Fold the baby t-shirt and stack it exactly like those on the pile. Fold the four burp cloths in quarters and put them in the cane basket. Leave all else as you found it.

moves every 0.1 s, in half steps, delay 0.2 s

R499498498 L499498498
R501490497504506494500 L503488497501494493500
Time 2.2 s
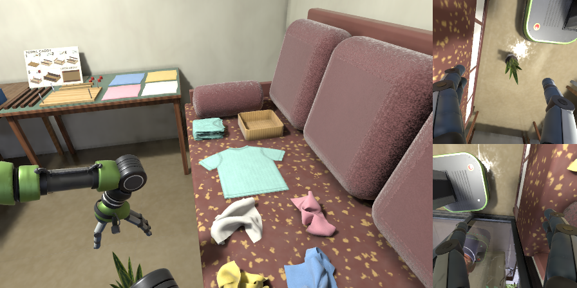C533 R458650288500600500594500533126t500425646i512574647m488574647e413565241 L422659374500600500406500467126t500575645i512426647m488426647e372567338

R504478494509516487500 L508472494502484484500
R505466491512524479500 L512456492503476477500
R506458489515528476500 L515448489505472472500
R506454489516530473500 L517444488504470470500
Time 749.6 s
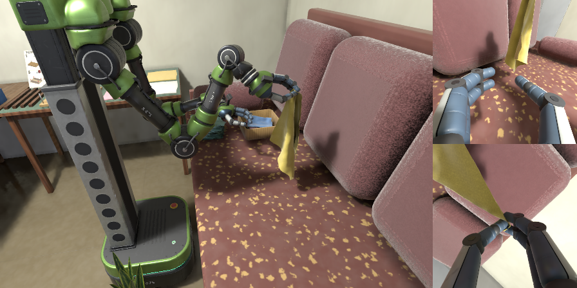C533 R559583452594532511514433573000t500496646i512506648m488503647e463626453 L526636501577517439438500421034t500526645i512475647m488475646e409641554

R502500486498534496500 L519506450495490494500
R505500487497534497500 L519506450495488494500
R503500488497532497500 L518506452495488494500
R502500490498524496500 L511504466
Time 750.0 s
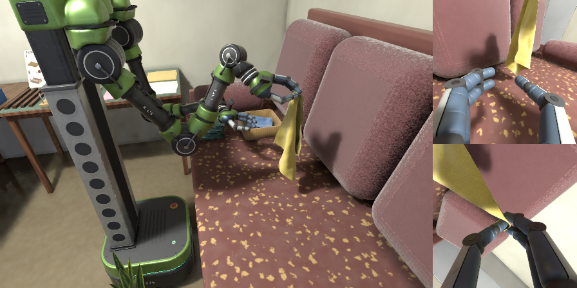C533 R560584449595530493526433570000t500496646i512506648m488503647e463626456 L530638493581514444443500418034t500526645i512475647m488475646e410641552

hold
hold
hold
hold
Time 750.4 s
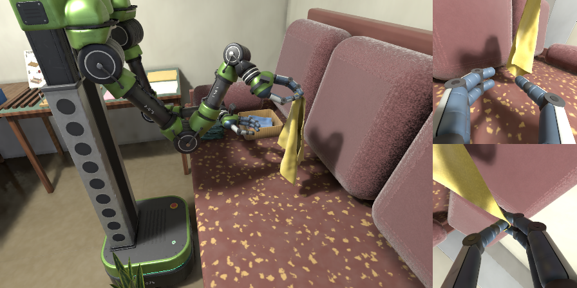C533 R561584448594528481534434567000t500496646i512506648m488503647e463625458 L532638488584511447447500415034t500526645i512475647m488475646e410641551

hold
hold
hold
hold
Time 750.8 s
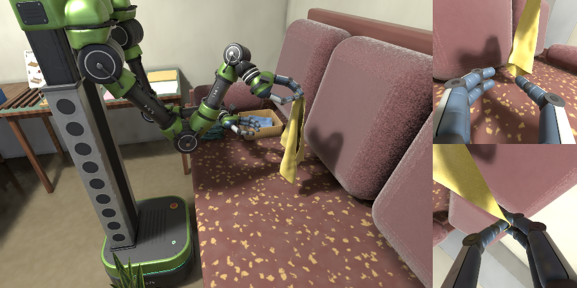C533 R561584448594528481534434567000t500496646i512506648m488503647e463625458 L532638488584511447447500415034t500526645i512475647m488475646e410641551

hold
hold
hold
hold
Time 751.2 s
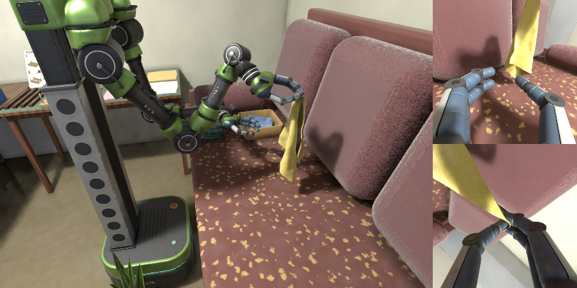C533 R561584448594528481534434567000t500496646i512506648m488503647e463625458 L532638488584511447447500415034t500526645i512475647m488475646e410641551

hold
hold
hold
hold
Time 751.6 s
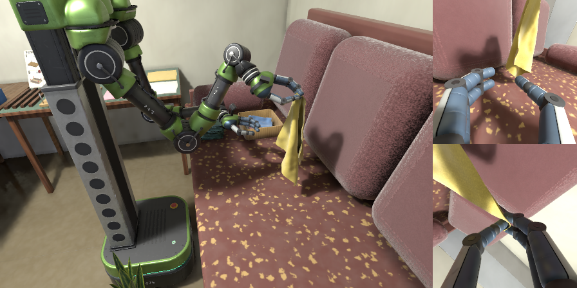C533 R561584448594528481534434567000t500496646i512506648m488503647e463625458 L532638488584511447447500415034t500526645i512475647m488475646e410641551

hold
hold
hold
hold
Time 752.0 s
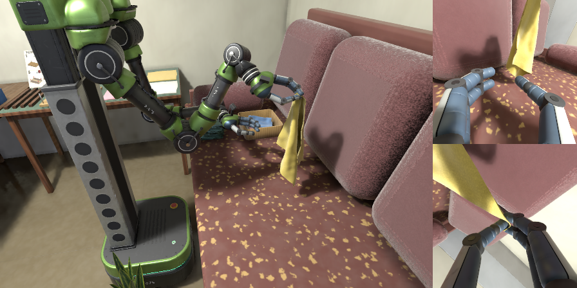C533 R561584448594528481534434567000t500496646i512506648m488503647e463625458 L532638488584511447447500415034t500526645i512475647m488475646e410641551

hold
hold
hold
hold
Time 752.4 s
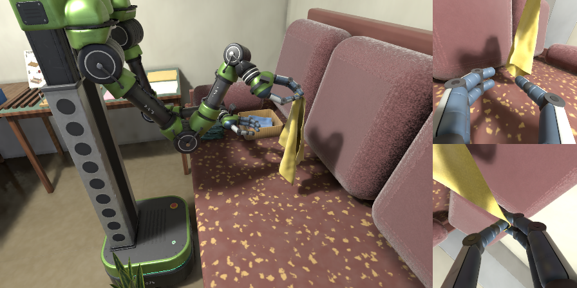C533 R561584448594528481534434567000t500496646i512506648m488503647e463625458 L532638488584511447447500415034t500526645i512475647m488475646e410641551

hold
hold
hold
hold
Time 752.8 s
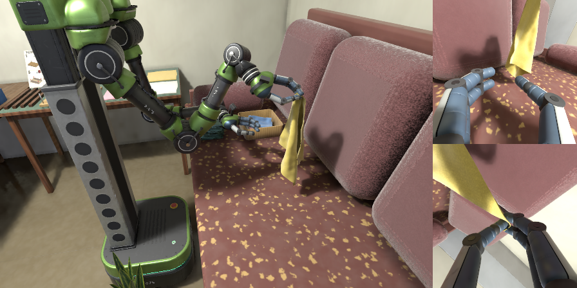C533 R561584448594528481534434567000t500496646i512506648m488503647e463625458 L532638488584511447447500415034t500526645i512475647m488475646e410641551

hold
hold
hold
hold
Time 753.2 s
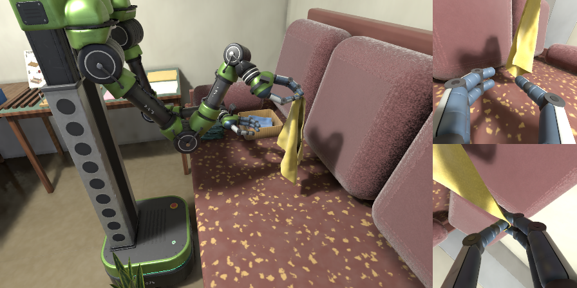C533 R561584448594528481534434567000t500496646i512506648m488503647e463625458 L532638488584511447447500415034t500526645i512475647m488475646e410641551

hold
hold
hold
hold
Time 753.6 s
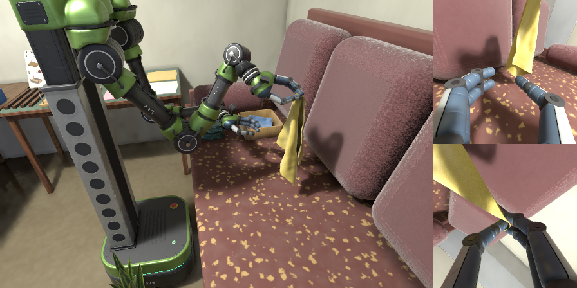C533 R561584448594528481534434567000t500496646i512506648m488503647e463625458 L532638488584511447447500415034t500526645i512475647m488475646e410641551

hold
hold
hold
hold
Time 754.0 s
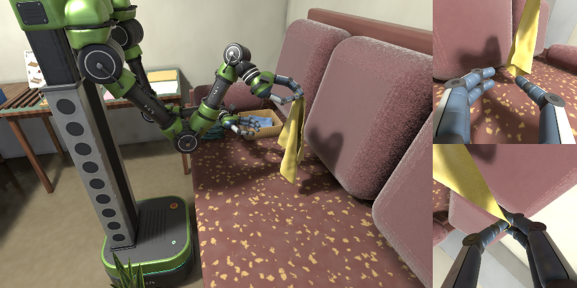C533 R561584448594528481534434567000t500496646i512506648m488503647e463625458 L532638488584511447447500415034t500526645i512475647m488475646e410641551

hold
hold
hold
hold
hold
